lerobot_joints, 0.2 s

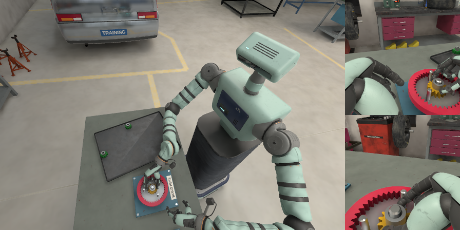R joints 51 11 -49 85 26 -70 122, 559 105 76, 21 67 -71, 95 -30 0, 20, tips 13 16 104, 13 61 105, 5 37 56. L joints 29 64 -22 104 106 -54 46, 505 230 149, -9 -70 -71, -99 12 0, 40, tips 12 -3 104, 13 -75 106, 5 -36 62. Torso joints 280. Base. Camera 626 301 878, -34 -53 -77, -89 46 8
{"right_j1.pos": 51.2, "right_j2.pos": 11.3, "right_j3.pos": -49.1, "right_j4.pos": 84.8, "right_j5.pos": 26.1, "right_j6.pos": -69.5, "right_j7.pos": 122.2, "right_grip.pos": 25, "right_thumb_x.pos": 13.3, "right_thumb_y.pos": 15.9, "right_thumb_z.pos": 104.4, "right_index_x.pos": 13.2, "right_index_y.pos": 61.1, "right_index_z.pos": 105.4, "right_middle_x.pos": 5.2, "right_middle_y.pos": 36.8, "right_middle_z.pos": 55.9, "left_j1.pos": 29.3, "left_j2.pos": 64.4, "left_j3.pos": -21.6, "left_j4.pos": 103.9, "left_j5.pos": 105.7, "left_j6.pos": -54.2, "left_j7.pos": 46.0, "left_grip.pos": 50, "left_thumb_x.pos": 12.2, "left_thumb_y.pos": -3.2, "left_thumb_z.pos": 104.2, "left_index_x.pos": 12.8, "left_index_y.pos": -75.3, "left_index_z.pos": 105.7, "left_middle_x.pos": 5.3, "left_middle_y.pos": -36.2, "left_middle_z.pos": 62.1, "t1.pos": 279.9, "forward.pos": 0.0, "left.pos": 0.0, "turn_left.pos": 0.0}

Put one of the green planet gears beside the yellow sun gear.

{"right_j1.pos": 51.8, "right_j2.pos": 11.6, "right_j3.pos": -48.8, "right_j4.pos": 85.8, "right_j5.pos": 27.2, "right_j6.pos": -70.9, "right_j7.pos": 122.5, "right_grip.pos": 26, "right_thumb_x.pos": 13.4, "right_thumb_y.pos": 15.5, "right_thumb_z.pos": 104.5, "right_index_x.pos": 13.2, "right_index_y.pos": 62.1, "right_index_z.pos": 105.4, "right_middle_x.pos": 5.2, "right_middle_y.pos": 36.2, "right_middle_z.pos": 61.3, "left_j1.pos": 29.3, "left_j2.pos": 64.4, "left_j3.pos": -21.6, "left_j4.pos": 103.9, "left_j5.pos": 105.7, "left_j6.pos": -54.2, "left_j7.pos": 46.1, "left_grip.pos": 50, "left_thumb_x.pos": 12.5, "left_thumb_y.pos": -3.7, "left_thumb_z.pos": 104.2, "left_index_x.pos": 12.1, "left_index_y.pos": -75.8, "left_index_z.pos": 105.5, "left_middle_x.pos": 5.3, "left_middle_y.pos": -36.2, "left_middle_z.pos": 62.2, "t1.pos": 279.8, "forward.pos": 0.2, "left.pos": 0.1, "turn_left.pos": 0.0}
